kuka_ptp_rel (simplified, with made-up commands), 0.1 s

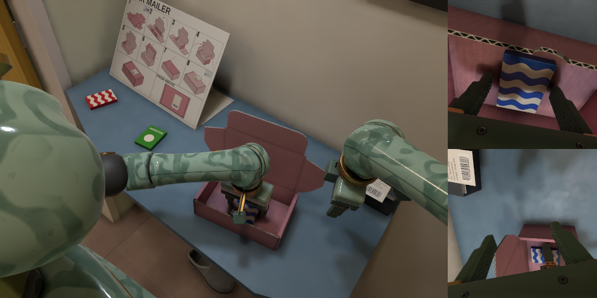R joints 119 39 -120 100 116 -70 -27, 536 -188 172, 24 10 -96, -94 -22 -26, 75. L joints 58 3 -63 81 80 -122 110, 499 -10 23, 19 1 -98, -11 99 -1, 78. Torso joints 367. Base. Camera 49 -194 761, 58 34 -74, 53 -85 3

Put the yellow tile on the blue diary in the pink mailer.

R: PTP_REL {A1 -0.03, A2 -0.04, A3 0.01, A4 -0.07, A5 0.02, A6 0.00, A7 -0.03}
L: PTP_REL {A1 2.19, A2 0.78, A3 0.31, A4 2.55, A5 5.52, A6 -4.44, A7 4.37}
